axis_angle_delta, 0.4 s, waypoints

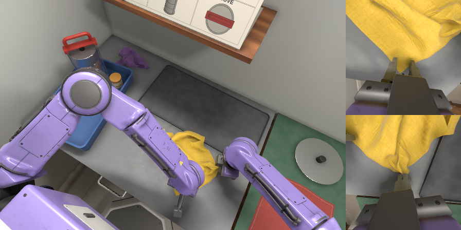R 473 -174 33, 0 0 -100, 93 36 -1, 2. L 336 -78 18, 0 0 -100, 13 -99 0, 34. Base. Camera 219 -79 798, 40 22 -89, 55 -84 4

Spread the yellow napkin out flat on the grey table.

right gripper: 0.0
left position: 0.0 0.1 -0.4
base: 0.0 0.0 0.0
